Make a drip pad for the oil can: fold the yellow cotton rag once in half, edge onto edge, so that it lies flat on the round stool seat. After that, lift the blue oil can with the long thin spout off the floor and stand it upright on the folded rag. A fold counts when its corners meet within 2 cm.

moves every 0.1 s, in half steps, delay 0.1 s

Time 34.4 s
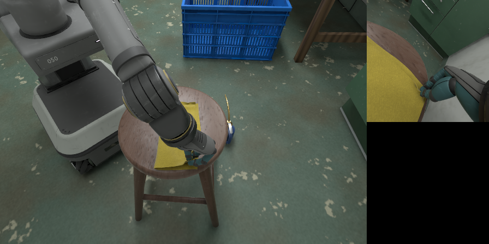C553 R506602302477597503596524488000t512534604i518541605m502538606e447526361

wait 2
R501496498t501512495i499491496m501497497
R501494498t501503498i500501499m501506499
R501492498t500492500i500513501m500514500
Rt500487500i499514500m500514500
R500492500t500486501i499515500m501515500
R501494498498500499500t500492501i499508500m501508500
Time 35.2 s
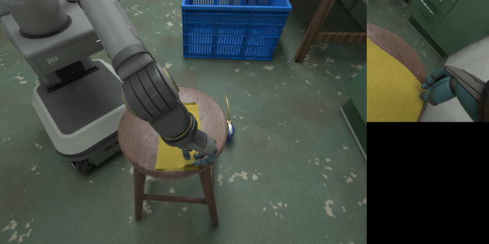C553 R506601302477597503596524488007t513529604i519549605m503549605e447526361

R505490496497500498500t500497500
R510486495496500495500i499500500
R516478493494500494500
R519470493495500492500
R516456493494500494500
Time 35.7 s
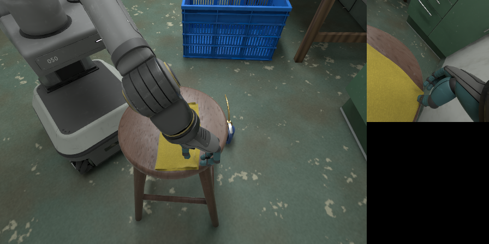C553 R508598301479598500597521488022t513522604i517557605m504557605e447525362

R510444495
R508440495
R507446497
R504464498
hold
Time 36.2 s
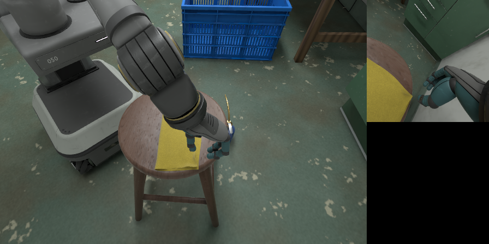C553 R510588300481598498597518487022t513522604i517557605m504557605e447521362

hold
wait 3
R509494524501500498500t500494500i500506500m500506500
R519488549501498494500t500488500i500512500m500512500
R535480585501496491500t500485500i500515500m500515500e513430559
R544476604500496488500
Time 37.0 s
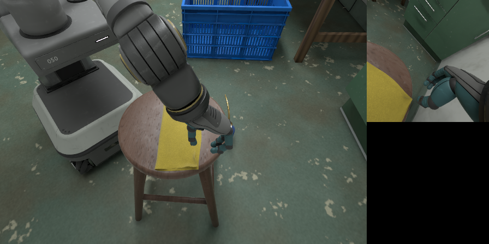C553 R512585303482598498598517488032t513517604i517562605m504562605e448518365

R552476626500496488500
R554478634500496488500
R558484639500494488500
R558488639501494487500
R558496639503494488500
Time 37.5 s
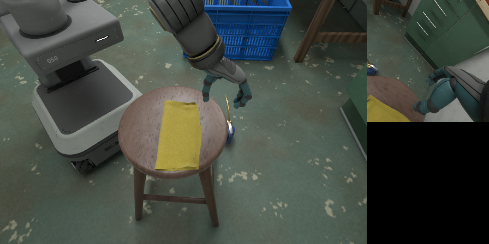C553 R522581327490600498599509490053t513506604i517572605m503573605e449503382

R558504639502496489500
R557520636502496489500
R555536632500496488500e509506543
R551560623501494487500
R546580613501494487500
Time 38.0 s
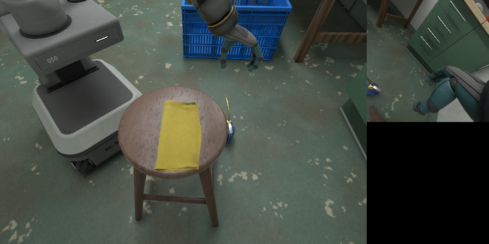C553 R536583360500600498600500495054t513506604i517573605m503573605e450500395

R539602594502494485500
R532614578502494485500
R520600555e515560418
R513574536503498495500e515552456
R510552522502500497500e517542506
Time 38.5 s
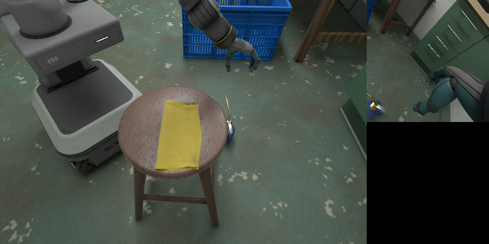C553 R545602380510600499600490499054t513506604i517573605m503573605e455510390

R510546518500498496500e522540544
R510548518499498495500e520542548
R513558522500498496500e520554548
R514572527500500496500e519568542
R512574526e517574534
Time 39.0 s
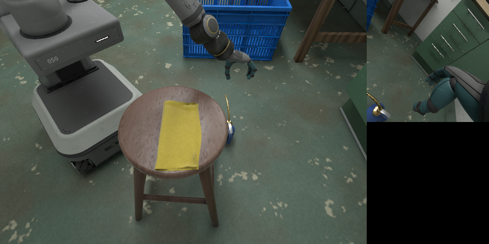C553 R547617386513599500599487500054t513506604i517573605m503573605e459520395

R510564522e510566525
R506540513
hold
hold
hold
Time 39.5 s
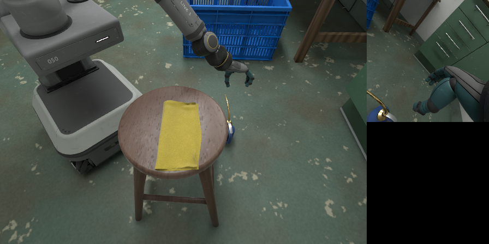C553 R549629391514599500599486500054t513506604i517573605m503573605e462532399

hold
hold
hold
R499498497
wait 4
R500504500
R498512499e501514498
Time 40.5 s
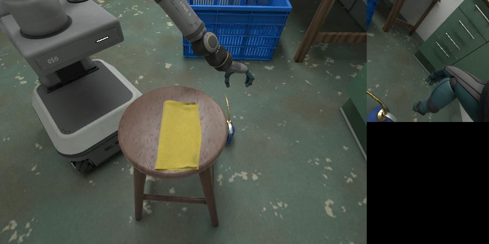C553 R549629391514599500599486500054t513506604i517573605m503573605e461532399

R498526499e501528498
R498538499e500540500
R500550500e500552500
R500560500e500562500
R500570500e500570500
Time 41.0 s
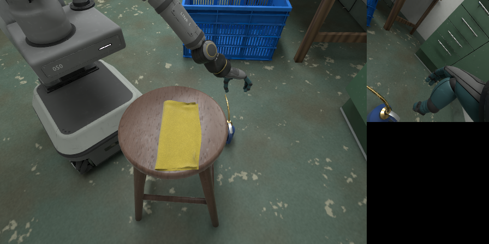C553 R549637391514599500599486500054t513506604i517573605m503573605e461538399

R500562500e501564498
R500558500e500560500
R500552500e500554500
R498548499e499550502
R500550500e500552500
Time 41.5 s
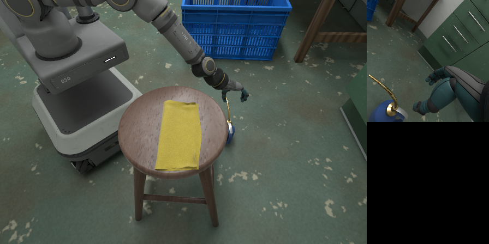C553 R549650391514599500599486500054t513506604i517573605m503573605e462552399

R500550500e500552500
R500550500e500552500
R498546499e500548500
R498548499e500550500
R500554500e500556500
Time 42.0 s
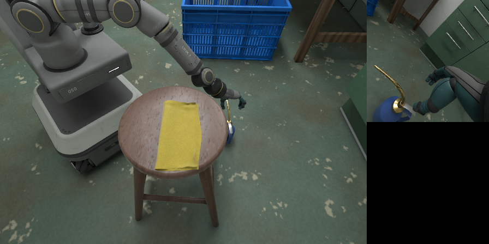C553 R549661391514599500599486500054t513506604i517573605m503573605e462563399

R500554500e500556500
R500552500e500554500
R500548500e500550500
R500542500e498544499
R500530500e499532502
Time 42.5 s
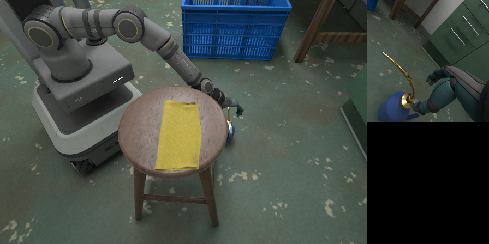C553 R549674391514599500599486500054t513506604i517573605m503573605e462575399

R498516499
hold
hold
R500500500
hold
hold
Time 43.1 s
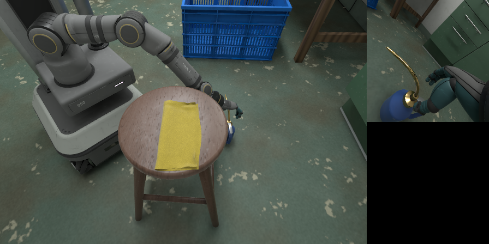C553 R549677391514599500599486500054t513506604i517573605m503573605e462579400

R503522499
R503544499500498500500
R503566499
R504566500
R503558499
R503544499
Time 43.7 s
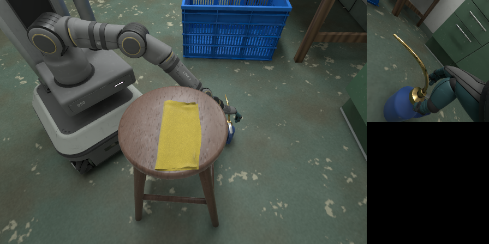C553 R550685391514599500599486501054t513506604i517573605m503573605e461589397

R500524500501500498500
R501510498
hold
R500500500
hold
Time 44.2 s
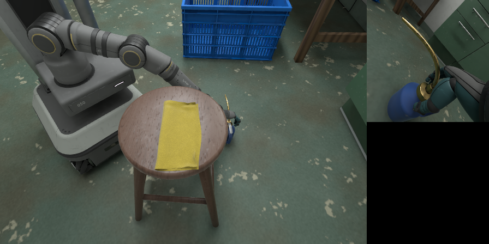C553 R550692391514599500599486501054t513506604i517573605m503573605e460597396

hold
Rt500504500i500497500m500497500
Rt500506500i500495500m500495500
Rt500506500i500495500m500495500
Rt500505500i500495500m500495500
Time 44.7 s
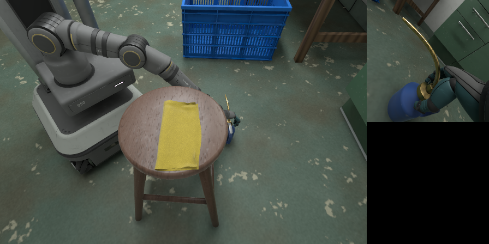C553 R550692391514599500599486501047t513510604i517569605m504569605e460597396

Rt500504500i500495500m500495500
Rt500504500i500495500m500495500
Rt500504500i500495500m500495500
Rt500499500i500495500m500495500
Rt500501500i500499500m500499500
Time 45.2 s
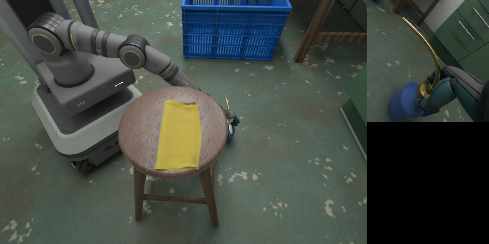C553 R550692391514599500599486501036t513514604i517563605m504563605e460597396

Rt500507499i500496499m500498499
Rt501513498i500494499m500498499
Rt501514498i500492499m500496499
Rt501514498i500490499m500494499
Ri500490498
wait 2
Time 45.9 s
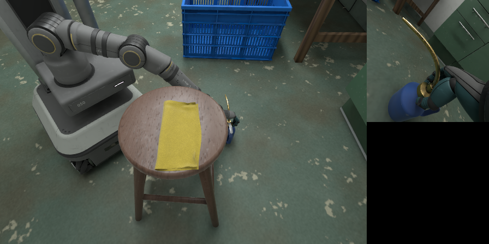C553 R550692391514599500599486501034t513516604i518562606m503563606e460597396

R500484500
R500464500
R500432500
R500402500500502500500
R498374496500504500500
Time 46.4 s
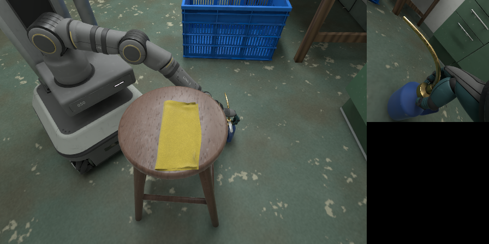C553 R550687391514599500599486501034t513515605i518562605m503562606e461591397

R496356495500504500500
R492346490500504500500
R488346485500506500500
R482348480502506501500
R480348476502508501500e435402411
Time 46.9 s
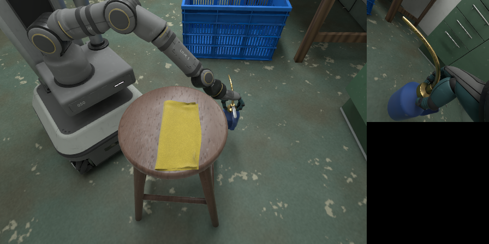C553 R549658389514599500599486497034t513515605i518561605m503562606e458563395

R477346472500508500500e426416403
R477344469498508499500e422428417
R473344467500508500500e424436437
R474348465500508500500e428444453
R473348467500508500500
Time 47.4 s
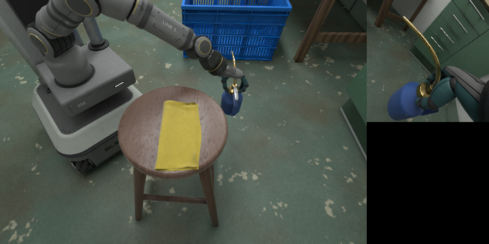C553 R544625383514599499599486491034t513515605i518561605m503562606e443544378

R474348465500508500500
R474348465502508501500
R474350465502508501500
R472352462500508500500
R466356456500510500500
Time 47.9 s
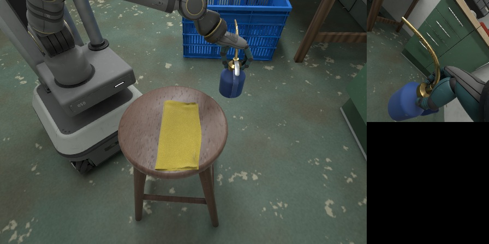C553 R538593376514599498598486485034t513515605i518561605m503562606e429534374

R456368442500512500500
R443384428500514500500
R430410408500514500500e440478494
R419436394500516500500
R411466385500516500500
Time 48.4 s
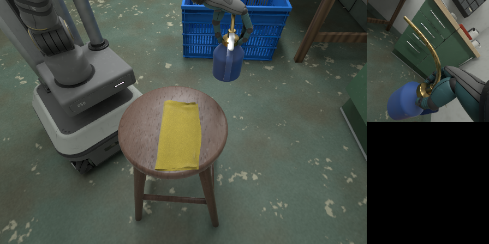C553 R528566362514599497596486476034t513515605i518561605m503562606e418528375

R408486383500516500500
R407498380500516500500
R409504381500516500500
R418520393500514500500e454502483
R430540408500512500500
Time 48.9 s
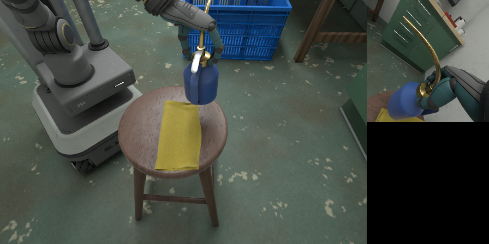C553 R508562336514599495592485465034t513515605i518561605m503562606e404524374

R450558436
R469566462499506502500
R488560485
R496546495
R500524500
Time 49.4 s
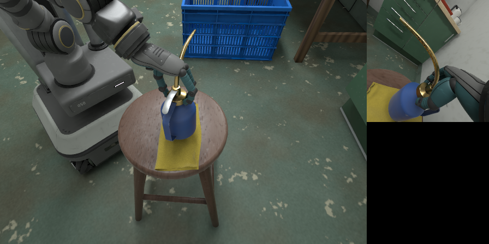C553 R498574322513599494590486459034t513515605i518561605m503562606e398526371

hold
hold
hold
R500500500
R500504500
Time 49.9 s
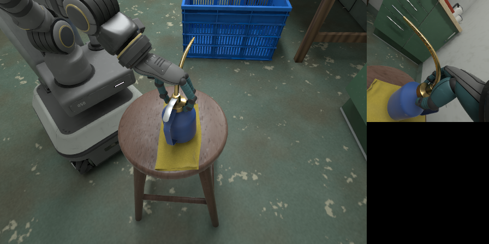C553 R498578323513599494590486459034t513515605i518561605m503562606e398526370

R500506500
R498508499
R498508499
R498508499
R500510500
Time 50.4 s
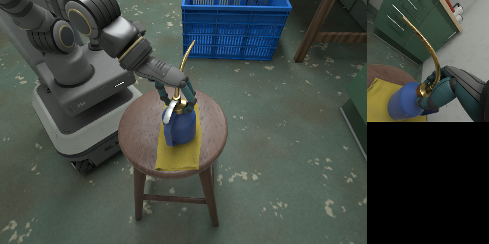C553 R498579322513599494590486459034t513515605i518561605m503562606e399526370

R500498500
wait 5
R498500499t501513498i499492499
Rt500506499i499497499m500498499
Rt500499500i501500500m500501500
Ri500501500
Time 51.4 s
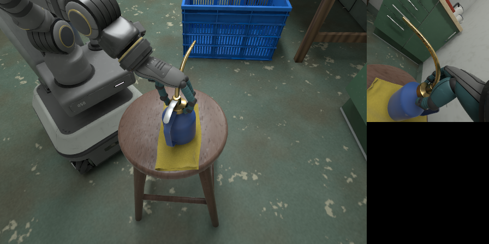C553 R498579323513599494590486459035t513515605i518563605m503563605e399526370

Rt500498500i500501500m500502500
Rt500498500i500502500m500502500
Rt500496500i500504500m500504500
Rt500491500i500510500m500509500
Ri500510500
Rt500495500i500506500
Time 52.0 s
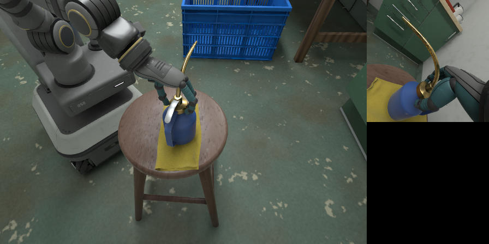C553 R498579322513599494590486459042t513511605i518566605m503566606e399526370

hold
hold
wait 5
R501488498
R501470498
R500442500
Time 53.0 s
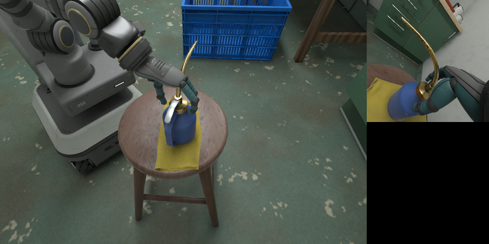C553 R498578322513599494590486459056t513505605i518574605m503573606e399526370

R500420500
R498402499
R496392495
R484396481
R468410460
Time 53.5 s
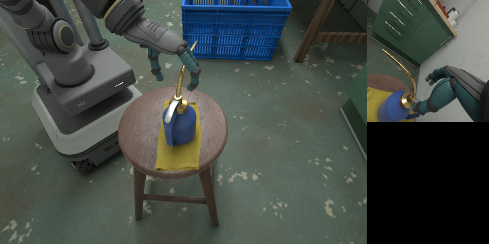C553 R498559322513599494590486459056t513505605i518574605m503573606e399525372

R457430443
R455448440
R461464448
R468476460
R481484474
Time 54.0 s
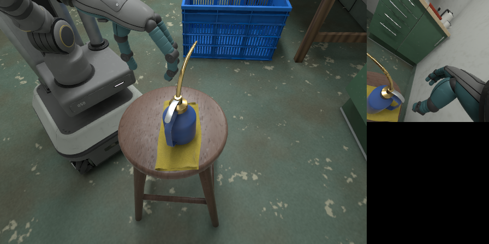C553 R489546311513599494590486459056t513505605i518574605m503573606e399527368

R489492487
hold
hold
hold
hold
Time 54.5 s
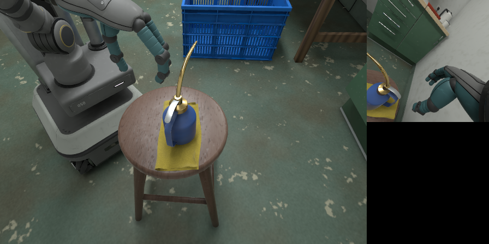C553 R487544309513599494590486459056t513505605i518574605m503573606e399528366

hold
hold
R500500500
hold
hold
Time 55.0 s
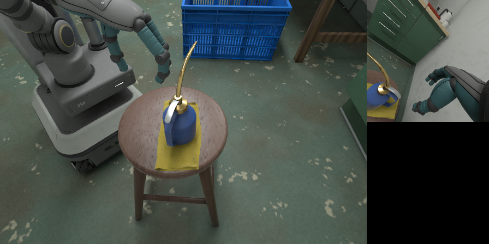C553 R487544309513599494590486459056t513505605i518574605m503573606e399528366

R500500500
done
